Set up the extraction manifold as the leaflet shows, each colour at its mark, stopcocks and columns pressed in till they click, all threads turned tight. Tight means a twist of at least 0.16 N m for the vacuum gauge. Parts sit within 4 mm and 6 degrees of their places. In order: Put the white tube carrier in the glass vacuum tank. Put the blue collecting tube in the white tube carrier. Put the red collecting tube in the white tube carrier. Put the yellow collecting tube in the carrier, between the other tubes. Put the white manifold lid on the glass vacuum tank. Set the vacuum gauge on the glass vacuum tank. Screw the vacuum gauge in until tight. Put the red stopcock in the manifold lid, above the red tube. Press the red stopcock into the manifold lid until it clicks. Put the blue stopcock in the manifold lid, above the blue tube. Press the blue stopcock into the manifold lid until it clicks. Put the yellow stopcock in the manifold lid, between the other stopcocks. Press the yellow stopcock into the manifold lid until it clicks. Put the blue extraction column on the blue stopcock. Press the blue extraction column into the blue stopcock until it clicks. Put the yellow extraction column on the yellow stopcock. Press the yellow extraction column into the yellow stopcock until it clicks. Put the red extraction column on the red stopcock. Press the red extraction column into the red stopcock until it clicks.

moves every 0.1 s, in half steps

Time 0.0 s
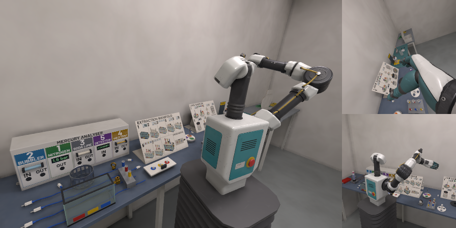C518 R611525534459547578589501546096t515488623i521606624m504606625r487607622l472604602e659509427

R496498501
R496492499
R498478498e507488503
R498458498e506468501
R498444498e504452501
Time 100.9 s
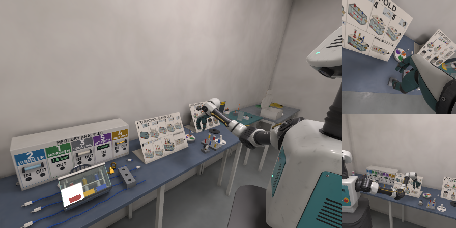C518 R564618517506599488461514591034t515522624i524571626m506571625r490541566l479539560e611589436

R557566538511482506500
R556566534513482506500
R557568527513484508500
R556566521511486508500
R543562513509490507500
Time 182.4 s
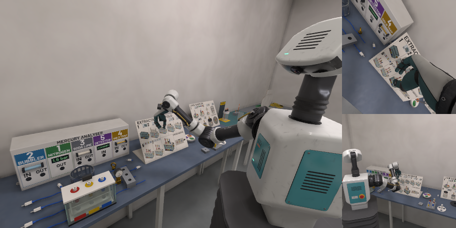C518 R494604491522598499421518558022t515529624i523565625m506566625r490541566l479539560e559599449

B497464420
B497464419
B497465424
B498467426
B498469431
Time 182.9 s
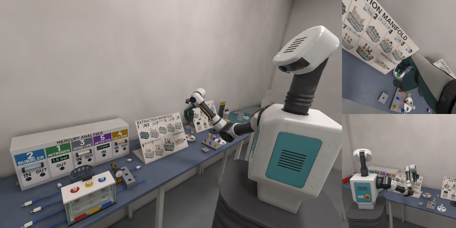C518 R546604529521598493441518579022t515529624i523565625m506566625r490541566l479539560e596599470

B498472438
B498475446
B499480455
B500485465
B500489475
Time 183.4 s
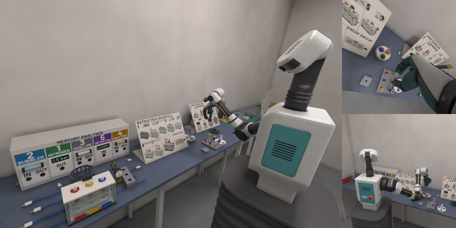C518 R582604544519598490455518588022t515529624i523565625m506566625r490541566l479539560e623599477

B500494487
hold
hold
R499506506502484500500 B500500500
R503518518504470501500
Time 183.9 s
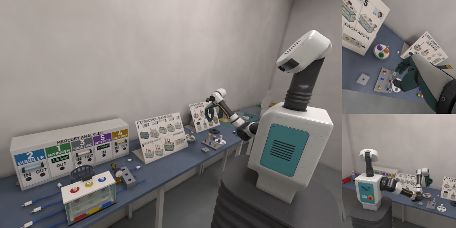C518 R584605545520598492450517585022t515529624i523565625m506566625r490541566l479539560e627599478

R506526523504462501500
R505526521504462501500
R501524518506462501500
R498522514507462503500
R500522512507462503500
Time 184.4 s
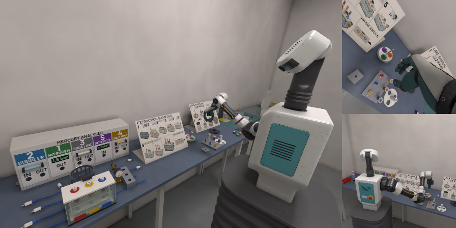C518 R585612552519598503424513564022t515529624i523565625m506566625r490541566l479539560e635597479

R502524512508462501500
R504524512508462501500
R506524511509462503500
R508524509507462503500
R508526509509464505500
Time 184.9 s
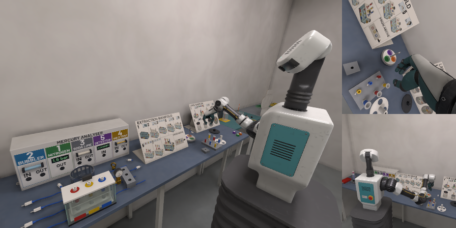C518 R586620556515598516407509535022t515529624i523565625m506566625r490541566l479539560e642596479

R507528507509464505500
R507530505509464505500
R509528505511464504500
R511528502511464504500
R512528500511462504500
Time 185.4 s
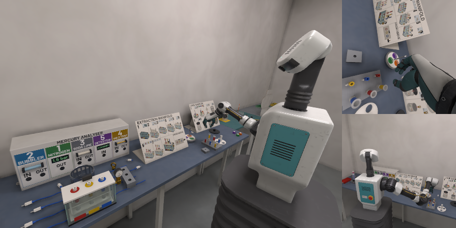C518 R588628558504596527400503503022t515529624i523565625m506566625r490541566l479539560e648594478

R514530500511464506500
R514538498509468507500
R512548496509474505500
R506546497504484501500
R501536496502494500500
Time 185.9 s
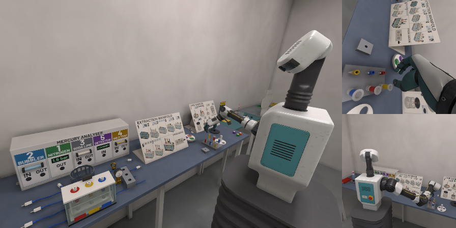C518 R590639559493594533402500481022t515529624i523565625m506566625r490541566l479539560e649595477

R497518496
hold
hold
hold
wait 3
R487522494500498500500
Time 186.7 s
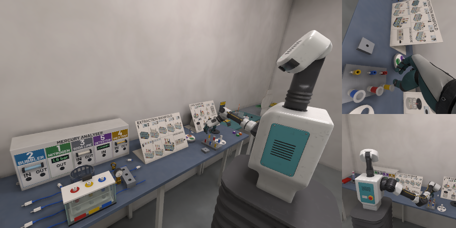C518 R590641559494594534402500481022t515529624i523565625m506566625r490541566l479539560e648596477

R477548494
R479570493500498500500
R491570495t500506500i500495500m500496500
R499558496
R501540496t500505500i500495500m500496500
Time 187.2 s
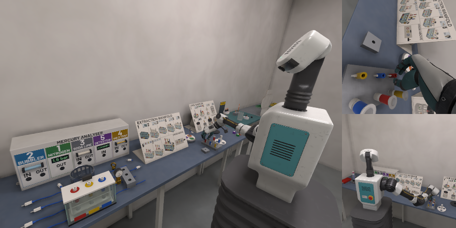C518 R587657558493594533402500479014t515533624i523562625m506563625r490541566l479539560e639601475

R501518496t500505500i500495500m500496500
Rt500504500i500495500m500496500
Rt500501500m500496500
Rt501503499i500498499m500499500
Rt501508497i499497498m500498498r500500499l500500499
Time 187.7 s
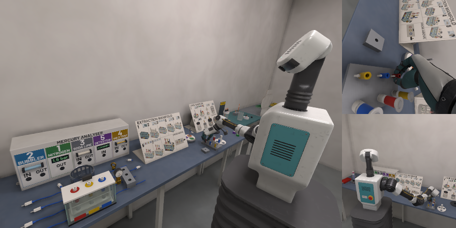C518 R587660558493594534402500479009t515535625i524557626m506559626r490541566l479539560e638602475

Rt502513496i499496498m500497498r500500497l500500497
R500496498t501512496i499495498m500496498l501500497
Ri499494498r500500497
Rt501510497r500500497l501501498
R499492496m499495498l500500498
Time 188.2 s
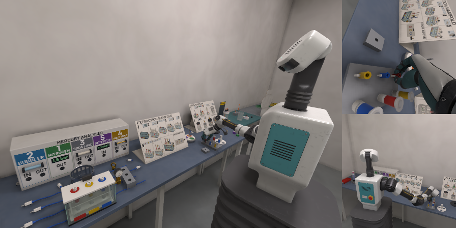C518 R587660558493594534402500480006t515537624i524558625m507559625r491540562l479539556e638602475

R499484496r500500497l500500498
R500472498l500500498
R500462498r499500497l500501498
R501466496
R501480496r500501498l500501498
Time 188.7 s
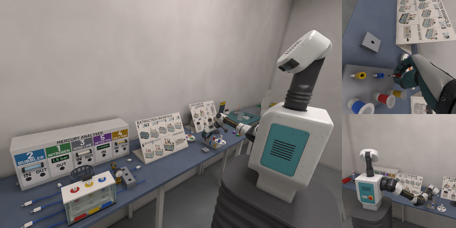C518 R587654558493594534402500480006t515538624i524557625m506559625r490540558l479540553e641601475

hold
hold
Rr499501499l500501499
hold
hold
Rr500502499
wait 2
R489470494498500500500
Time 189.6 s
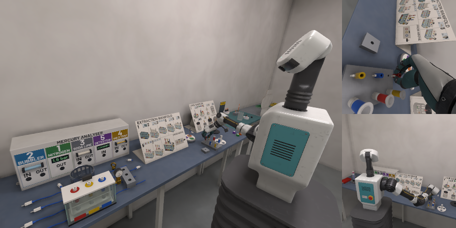C518 R587654558493594533402500480006t515538624i524557625m506559625r490543556l478542551e641601475

R472444488498502498500
R444430479497506494500
R425434472495512493500
R421422472495520493500
R429412475497528492500
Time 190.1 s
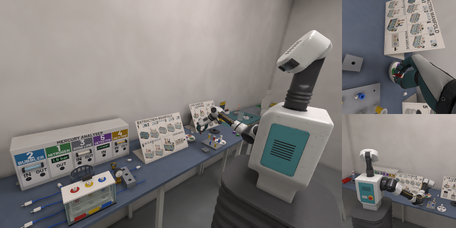C518 R571636553501595530401504490006t515538624i524557625m506559625r490543556l478542551e634602475

R437410472499530492500
R438412467499532494500
R441412463499532496500
R447416460501530496500t500509497
R462432466501524496500
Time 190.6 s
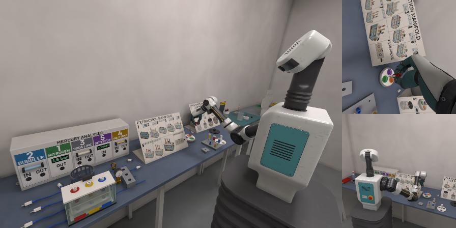C518 R556614544514595528402509518006t514538624i524557625m506559625r490543555l478542551e615604473

R474452474500518498500
R488474486
hold
hold
hold
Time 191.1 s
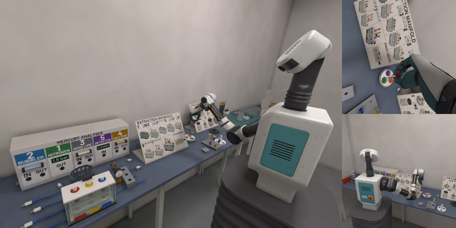C518 R554610542516595526403509523006t514538624i524557625m506559625r490543556l478542551e609604472

hold
B500502502
B502509509
B504519520
B505529531
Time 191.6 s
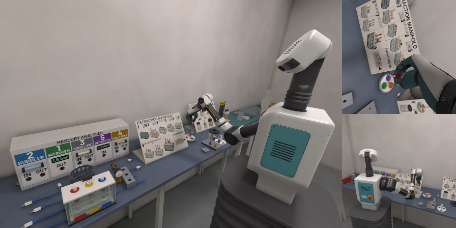C518 R544611537514595527402509519006t514538624i524557625m506559625r490543556l478542551e603604469

B506539540
B507548548
B508554555
R502496498502500500500 B508559562
B508564566
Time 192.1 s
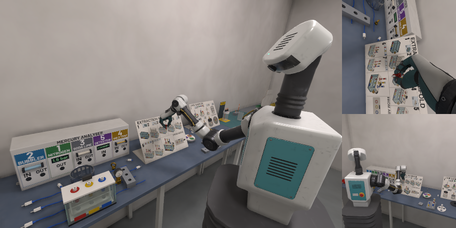C518 R491610502509595530400510499006t514538624i524557625m506559625r490543556l478542551e566604450

B509567569
B509568571
B508568571
B508566569
B508562564
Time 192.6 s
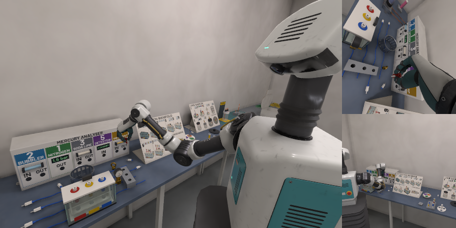C518 R437610443501595531404510474006t514538624i524557625m506559625r490543555l478542551e523604413

B508558560
B507551552
Rt502509497m500494497 B506543545
B505534536
B504524526
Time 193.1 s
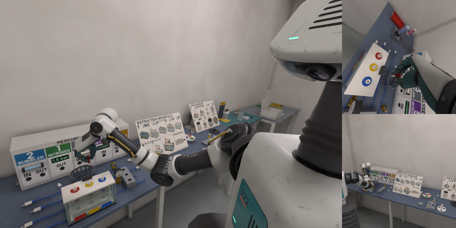C518 R411610398496595531410510458006t515537624i524557625m506559624r490543556l478542551e499604380

B503515516
hold
R503498504
hold
hold
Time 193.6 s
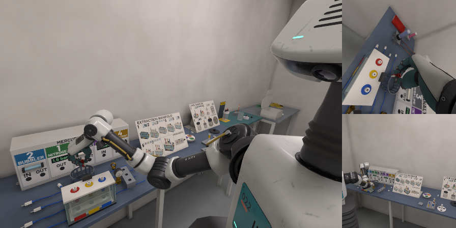C518 R409611395495595531411509456006t515537624i524557625m506558624r490543556l478542551e496604375

hold
hold
hold
hold
hold
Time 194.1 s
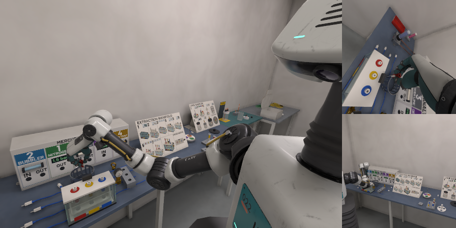C518 R409610394495595531411509456006t515537624i524557625m506558624r490543556l478542551e496604374

hold
R497504478499516504500t500510496m500496498
R489512459498530511500
R488518447498536512500
R490520451498538512500
